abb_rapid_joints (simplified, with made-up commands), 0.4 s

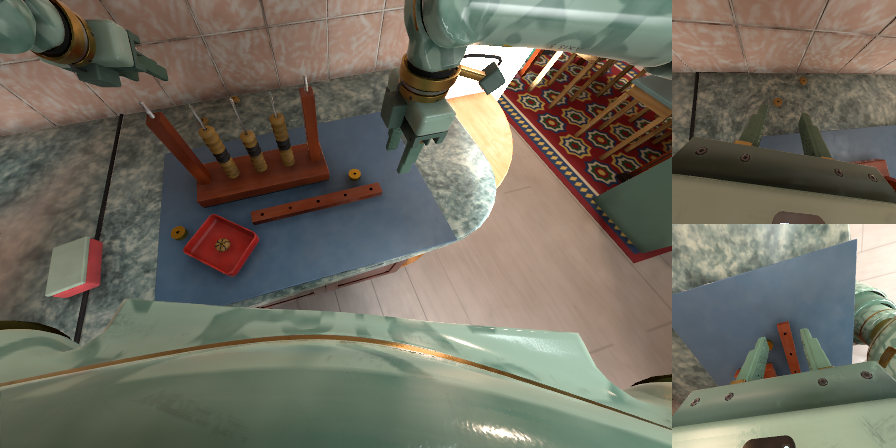R joints 107 29 -93 109 132 -108 6, 438 -87 123, -1 1 -100, -95 -32 1, 46. L joints 80 75 -60 118 85 -87 -107, 549 383 180, 67 6 -74, 8 -100 0, 44. Torso joints 295. Base. Camera 145 4 429, 44 3 -90, 7 -100 0
T_ROB_R: MoveAbsJ [107.1,28.9,-92.6,109.0,132.0,-107.5,5.5], v10, fine, tool0;
T_ROB_R: g_MoveTo 45.5;
T_ROB_L: MoveAbsJ [79.7,75.2,-60.0,118.1,85.5,-86.6,-106.8], v10, fine, tool0;
T_ROB_L: g_MoveTo 43.8;
Set_torso [294.7];
Set_base [0.0,0.0,0.0];

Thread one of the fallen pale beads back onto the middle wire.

T_ROB_L: MoveAbsJ [72.7,71.0,-62.3,110.5,74.8,-75.9,-111.7], v200, fine, tool0;
Set_base [0.1,0.0,0.0];
